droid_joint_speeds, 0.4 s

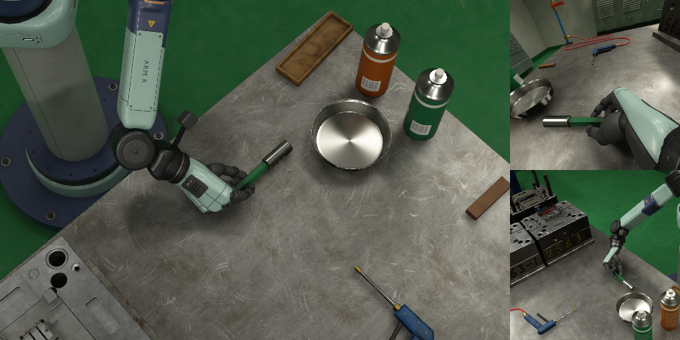R joints -72 68 -47 100 -48 -67 116, 401 481 13, -43 60 -68, 83 55 -4, 6, tips 15 31 124, 16 60 125, 7 45 63, -10 43 56, -22 42 51. Camera 1068 524 1452, -43 -2 -90, -4 100 0

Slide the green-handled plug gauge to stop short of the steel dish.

[0.14, 0.12, 0.02, -0.42, -0.10, 0.13, 0.25, 1.00, -0.001, -0.006, 0.003, -0.002, 0.008, 0.004, 0.000, 0.000, 0.003, 0.000, 0.000, 0.000, 0.001, -0.002, 0.003]
